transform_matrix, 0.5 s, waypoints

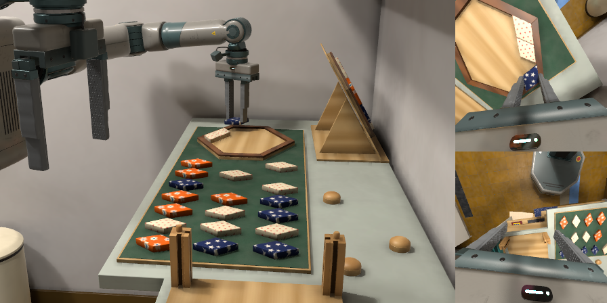R 474 -216 263, 0 0 -100, 0 100 0, 128. L 373 707 59, 0 0 -100, -96 27 0, 40. Base. Camera 940 -812 500, -35 88 -32, 93 37 0
right matrix: -1.000 0.000 -0.003 0.474 0.000 1.000 0.000 -0.216 0.003 0.000 -1.000 0.263; gripper: 0.128
left matrix: -0.266 -0.964 0.002 0.373 -0.964 0.266 -0.003 0.707 0.002 -0.003 -1.000 0.059; gripper: 0.040
base: 0.000 0.000 0.000

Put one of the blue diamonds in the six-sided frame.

right matrix: -1.000 0.000 -0.004 0.474 0.000 1.000 0.000 -0.216 0.004 0.000 -1.000 0.263
left matrix: -0.266 -0.964 0.002 0.375 -0.964 0.266 -0.003 0.705 0.002 -0.002 -1.000 0.045; gripper: 0.030
